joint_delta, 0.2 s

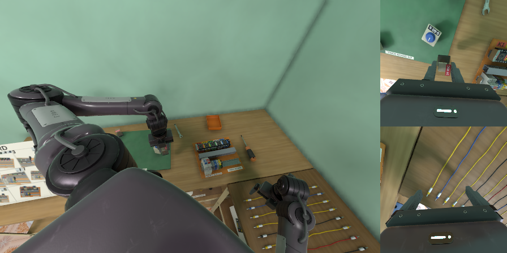R joints 0 -3 -15 103 -11 -104 25, 431 -102 60, 0 0 -100, 0 -100 0, 110. L joints 89 100 -110 125 -72 -12 -9, 283 408 122, 0 0 -100, 85 -52 1, 34. Torso joints 802. Base. Head 43 48. Camera 111 57 711, 49 45 -75, 68 -73 0

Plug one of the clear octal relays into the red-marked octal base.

R503499501496500500500500 L516429548489441535426467 B500500500
